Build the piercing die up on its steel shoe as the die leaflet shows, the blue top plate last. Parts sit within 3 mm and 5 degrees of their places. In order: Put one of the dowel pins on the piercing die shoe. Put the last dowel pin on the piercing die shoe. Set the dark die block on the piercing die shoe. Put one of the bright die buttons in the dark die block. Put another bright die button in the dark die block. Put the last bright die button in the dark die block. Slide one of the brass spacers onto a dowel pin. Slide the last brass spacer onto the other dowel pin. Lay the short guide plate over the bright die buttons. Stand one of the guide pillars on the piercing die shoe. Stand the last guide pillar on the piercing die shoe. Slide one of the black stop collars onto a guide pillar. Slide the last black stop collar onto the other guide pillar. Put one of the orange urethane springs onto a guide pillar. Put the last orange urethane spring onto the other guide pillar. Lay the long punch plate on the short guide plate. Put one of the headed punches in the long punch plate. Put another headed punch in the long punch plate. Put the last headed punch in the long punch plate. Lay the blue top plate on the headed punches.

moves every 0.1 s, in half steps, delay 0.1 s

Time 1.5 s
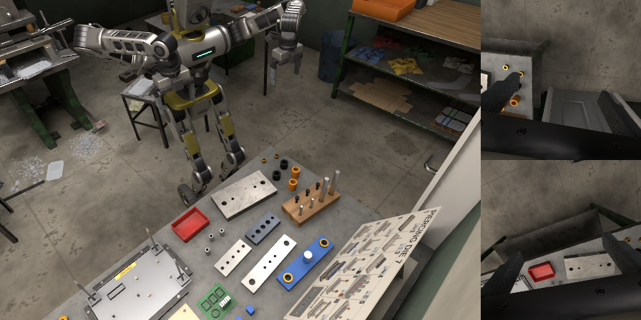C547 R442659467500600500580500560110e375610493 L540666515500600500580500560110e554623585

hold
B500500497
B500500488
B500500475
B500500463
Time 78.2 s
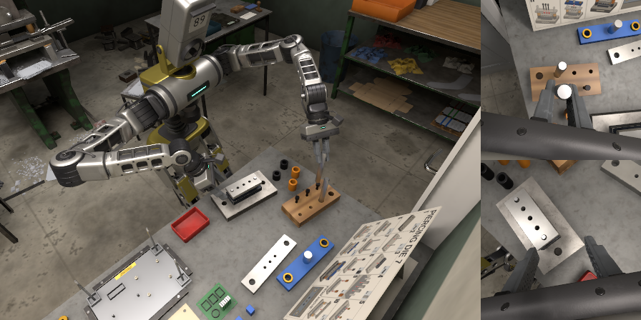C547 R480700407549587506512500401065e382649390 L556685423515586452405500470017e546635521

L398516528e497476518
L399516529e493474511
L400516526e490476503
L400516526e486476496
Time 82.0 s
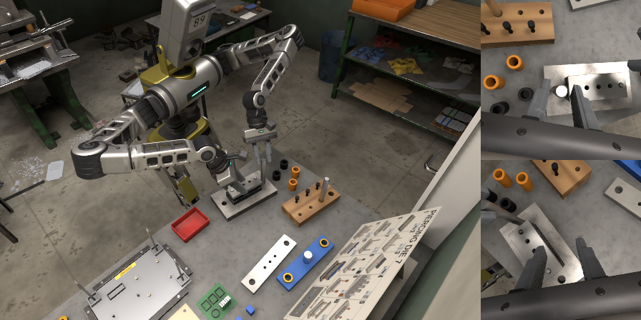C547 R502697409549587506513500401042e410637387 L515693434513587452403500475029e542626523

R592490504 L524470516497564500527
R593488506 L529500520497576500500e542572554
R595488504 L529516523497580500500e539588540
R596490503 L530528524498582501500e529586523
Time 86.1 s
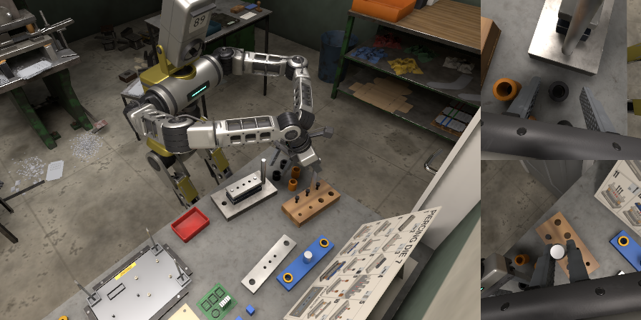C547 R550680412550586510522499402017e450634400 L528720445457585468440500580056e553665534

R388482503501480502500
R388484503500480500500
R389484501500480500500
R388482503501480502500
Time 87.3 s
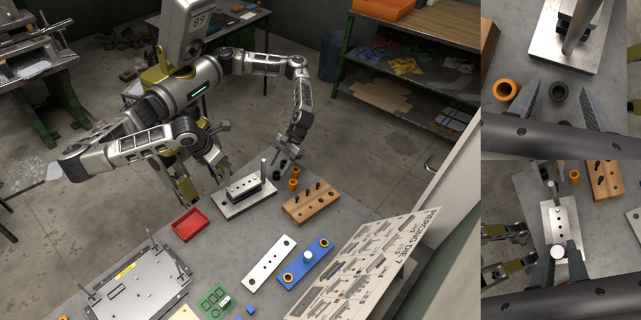C547 R481679413541586530559500420017e389646388 L528720445458585468440500580056e553665534

R487598500
R497582500
R500554500
R500524500
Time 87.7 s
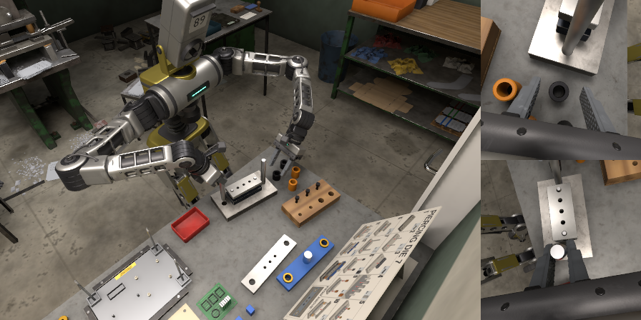C547 R480696413540587530560500420017e386652388 L528720445458585468440500580056e553665534

hold
hold
R499504498
R499510498
R499510498
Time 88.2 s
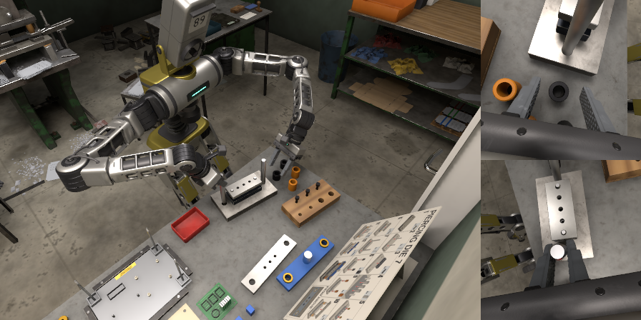C547 R479698413540587530560500420017e386653388 L528720445458585468440500580056e553665534

R500508500
R500508500
R500506500
R500502500
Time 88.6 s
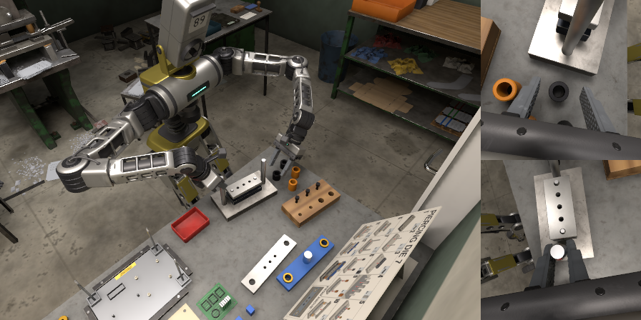C547 R479700413540587530560500420017e386653388 L528720445458585468440500580056e553665534

hold
hold
R500512500 L500520500
R500522500 L501538502
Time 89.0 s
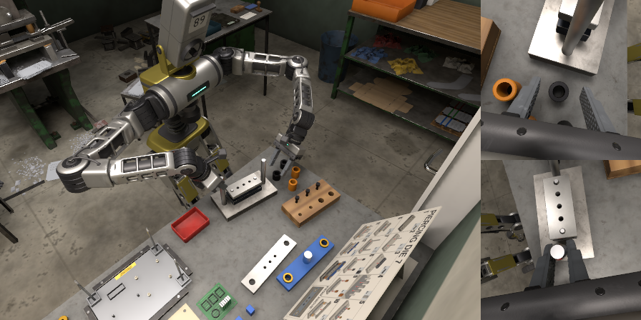C547 R479702413540587530560500420017e386653388 L528722445458585468440500580056e553666534

R500522500 L501538502
R498514501e500496500 L500526500500498500500e500502497
Le500498500
R500500500 L500502500
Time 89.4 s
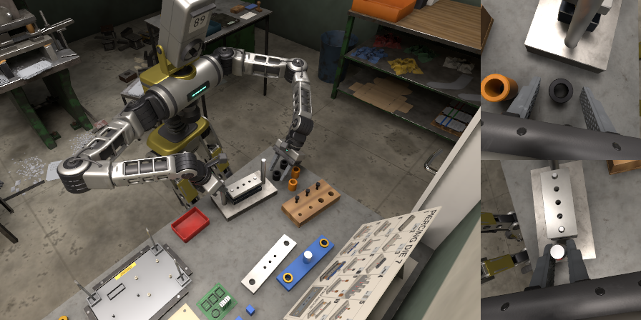C547 R479705413540587530560500420017e386653388 L528728445458585468439500580056e553668533

hold
R500502500500500500512 L500500500500500500464
hold
hold
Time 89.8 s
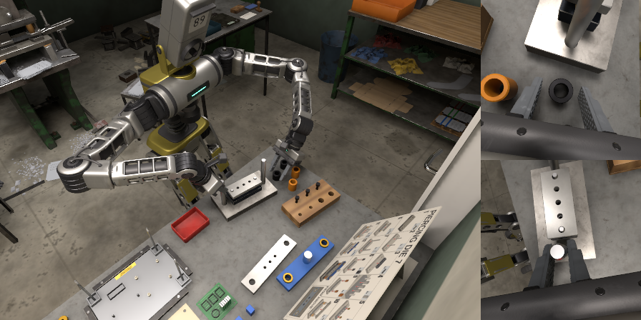C547 R479705413540587530560500420029e386653388 L528728445458585468439500580031e553668533

hold
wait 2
R500496500
R500484500
R500468500 L500496500
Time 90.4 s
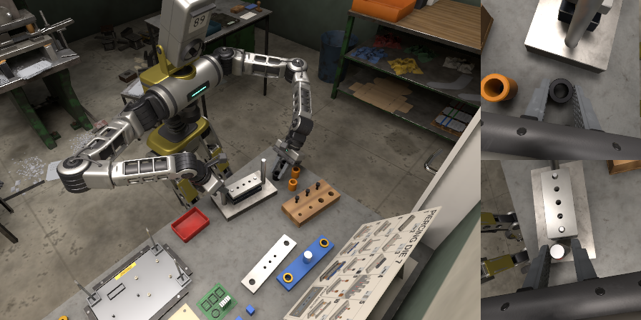C547 R479704413540587530560500420029e386653388 L528728445458585468439500580031e553668533

R500450500 L500478500
R500440500 L500452500
R500448500 L500424500
R500462500 L500404500
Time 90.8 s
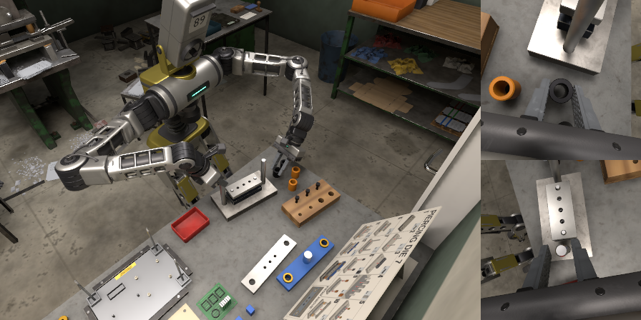C547 R479693413540587530560500420029e386651388 L528718445458585468439500580031e554664534

R500480500 L499394498
L495396497
L481402487e494448484
L467408473
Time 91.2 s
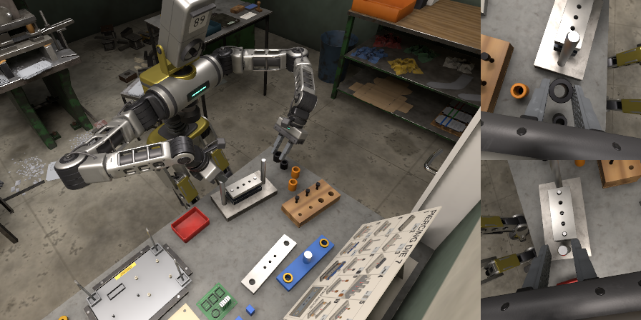C547 R479690413540587530560500420029e386650388 L526696444458585468439500580031e553653533

L448426460
L438450453
L451488463
L475518479500500500500
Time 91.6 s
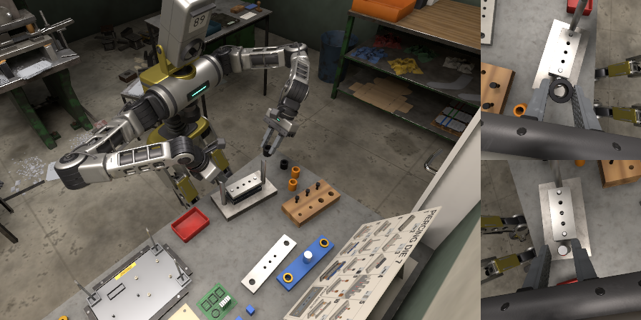C547 R479690413540587530560500420029e386650388 L515685435458585468440500580031e550647523

L492520494
L499506498
hold
hold
L501506502
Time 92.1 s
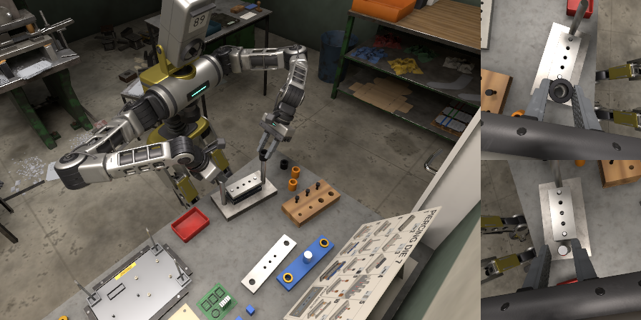C547 R479690413540587530560500420029e386650388 L514688434458585468439500580031e550648522

L500510503
L500512503
L501510502
L500508500
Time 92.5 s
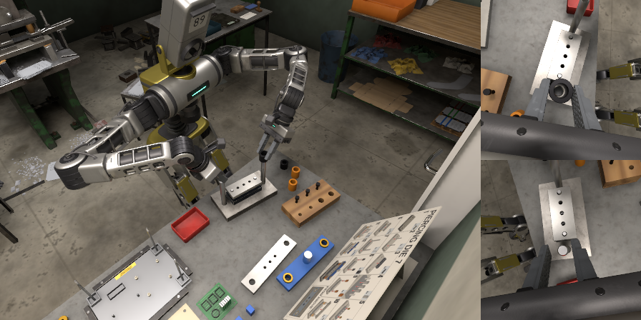C547 R479690413540587530560500420029e386650388 L514690434458585468440500580031e550649523

L500506500
L500504500
hold
hold
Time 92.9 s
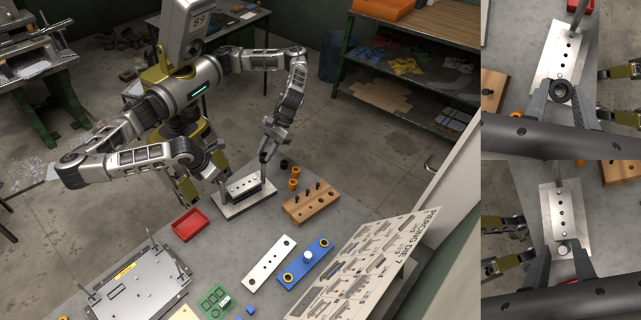C547 R479690413540587530560500420029e386650388 L514691434458585468440500580031e550650523

hold
L500516500
L500536500
L500550500
L500552500
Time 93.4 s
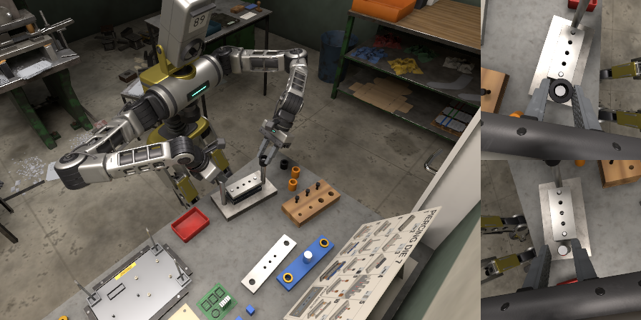C547 R479690413540587530560500420029e386650388 L514698434458585468440500580031e551653523

L500552500
L500554500e501518502
L500554500
L500552500
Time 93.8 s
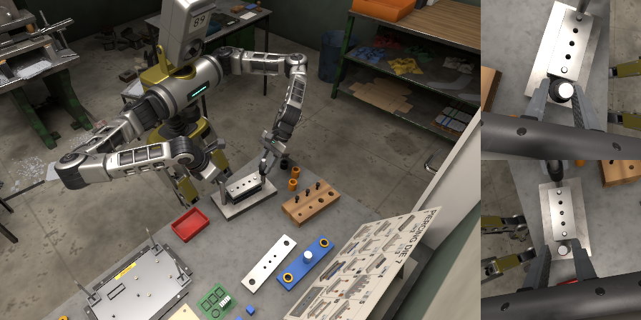C547 R479690413540587530560500420029e386650388 L514710434458585468440500580031e551658522

L500552500
L500550500
L500536500
L500522500498500501512
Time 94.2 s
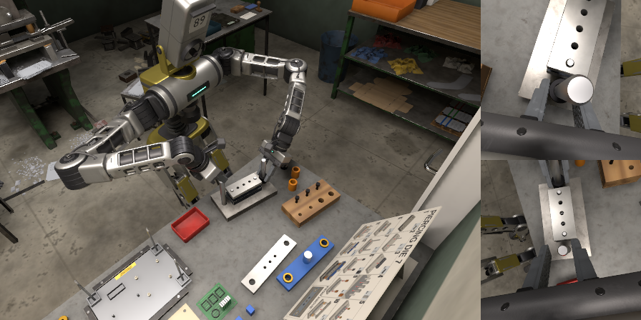C547 R479690413540587530560500420029e386650388 L514720434458585468440500580031e551663522

L500510500
hold
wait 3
L498496501
L500478500
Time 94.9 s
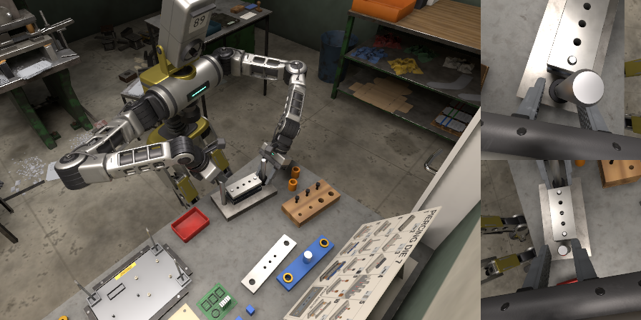C547 R479690413540587530560500420029e386650388 L514721434457584468440500580043e551664522

L500452500
L500424500
R501496502500500500527 L503404503502498499500
R507480505500502500500 L510400515503490497500
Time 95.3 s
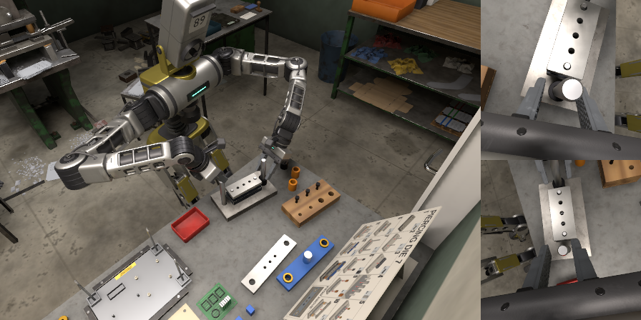C547 R479690413540587530560500420034e386650388 L514709434458585468439500580043e551657523

R517466514500506500500 L517408530503482497500e504440536
R544476537500514500500 L529436551506468495500
R570494556499524498500e570456491 L540466570508456494500
R582508564499528498500e589450494 L545488579510452494500
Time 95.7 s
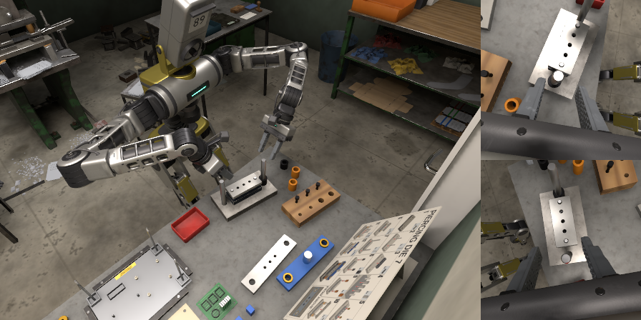C547 R486686418542587527554500416056e396644386 L519692443467587464425500567043e552646536

R583510566500528497500e597452500 L545496579510450494500
R582512564503528497500e604454509 L543498579512450495500
R582512564502528499500 L544500581512452495500
R582512564500528497500 L545500582513452497500
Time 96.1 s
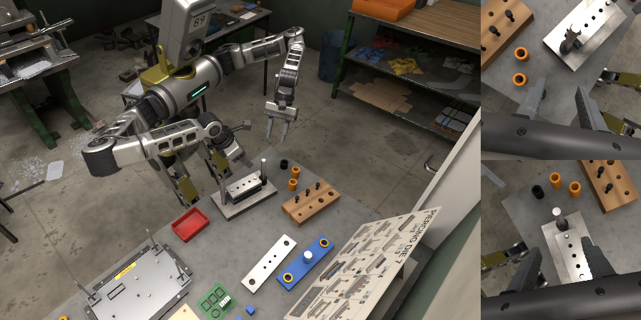C547 R504688432548586518535500406056e419633388 L529691460485591461406500534043e551642554

R582514564500528497500 L545498582513450497500
R582514564500528497500 L544498583514450498500
R581514563500528497500e608472561 L541502583514452501500
R579518564500528497500 L541516580514452501500
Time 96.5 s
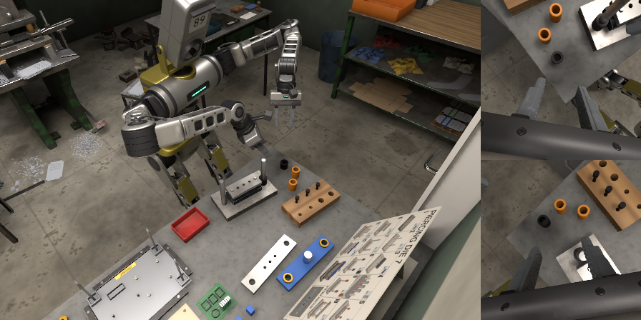C547 R522691447551586507515500401056e443627399 L538691479500595468400499498043e548642570

R576526559500526497500 L536532574511456501500
R562552547500522497500 L524544548508472501500
R544578531500516497500 L509544521503488500500e494510515
R523594515 L501528504e497500503
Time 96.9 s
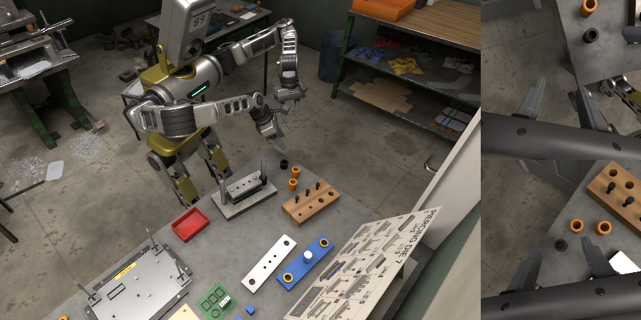C547 R537700459553585498497500400056e462630412 L545698492507597475404499471043e545646578

R508598504 L500508500
R502582499e524540506
R499558498
R499528498
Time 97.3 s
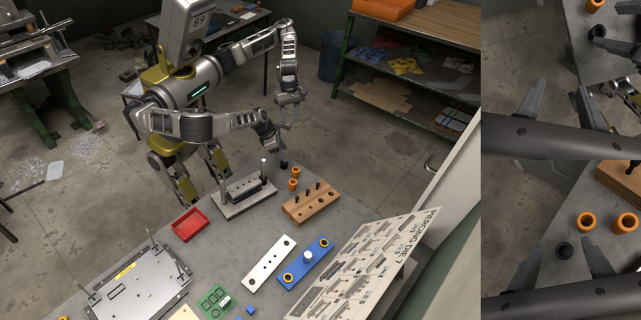C547 R539718460553585497495500400056e467639413 L545700492507597475404500471043e545646578

hold
L500500500
hold
R500504500
R500520500
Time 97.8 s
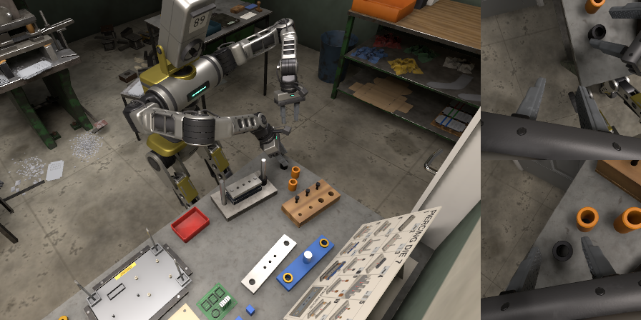C547 R538721459553585497495500400056e468640413 L545700492507596475404500471043e545646578

R501538502500502503500
R501536502
R500524500500500500500
R499512498
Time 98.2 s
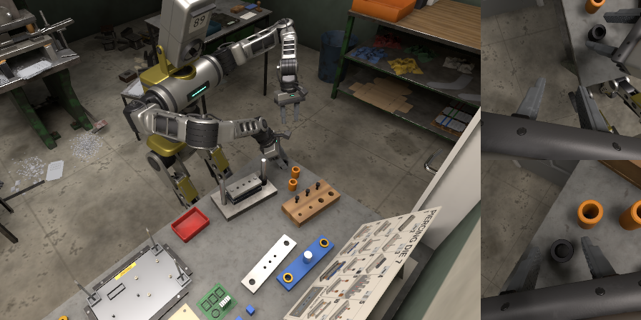C547 R539727460552585497494500400056e470645414 L545700492507597475404500471043e545646578

R499504498
hold
R500498500500500500464
hold
hold
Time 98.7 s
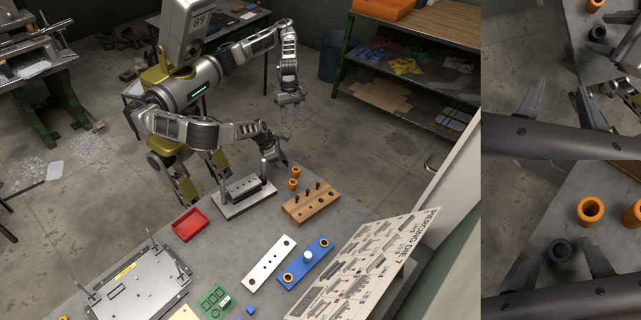C547 R538728460552585497495500400056e469645413 L545700492507596475404500471043e545646578

hold
hold
hold
hold
hold
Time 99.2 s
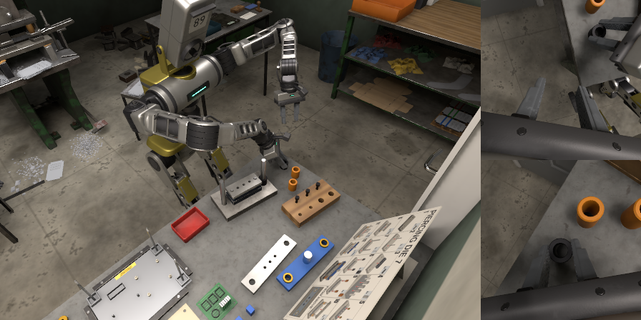C547 R538728460553585497495500400029e469645413 L545700492507596475404500471043e545646578

R500496500
R500478500
R501452502
R500422500e482446500
R502400499e474436501
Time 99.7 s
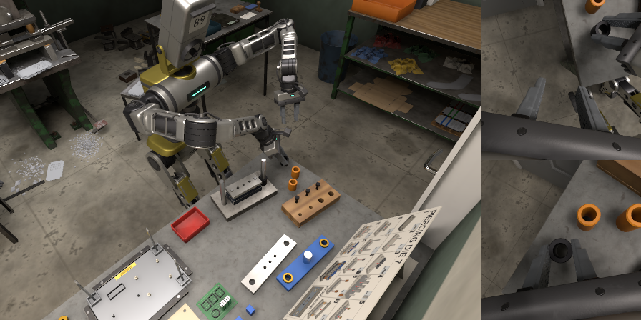C547 R539718460553585497495500400029e467638413 L545700492507596475404500471043e545646578

R499392498e470440499
R495396497500498500500e465450493
R477406482500492500500e450456477
R458420465500486500500e430466457
